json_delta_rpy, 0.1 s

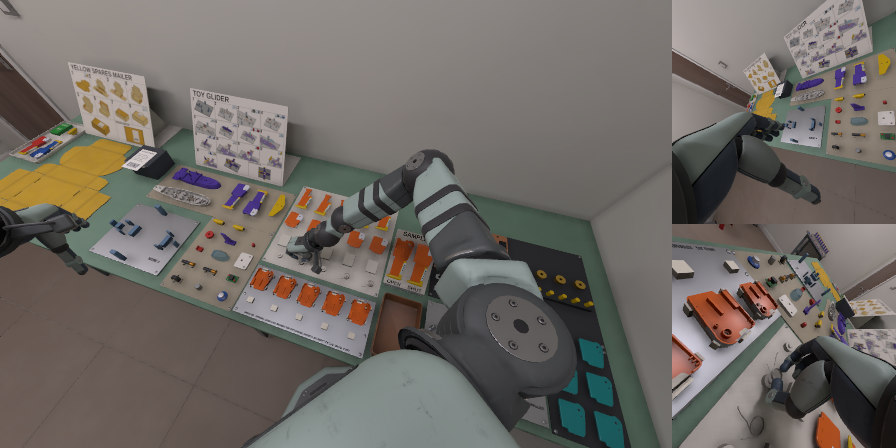R 501 -136 22, -1 1 -100, 77 64 -1, 5, tips 14 25 91, 15 49 92, 6 37 56, -8 34 50. L 520 213 389, 0 0 -100, -100 0 0, 81, tips 13 10 103, 18 -89 104, 3 -89 105, -11 -90 102. Base. Head -31 54. Camera 117 -38 748, 50 -30 -81, -52 -85 0

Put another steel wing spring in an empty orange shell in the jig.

{"right": {"position": {"x": -9.0, "y": 8.7, "z": 3.8}, "rotation": {"roll": 0.0, "pitch": 0.1, "yaw": 1.0}, "grip": 0.00}}
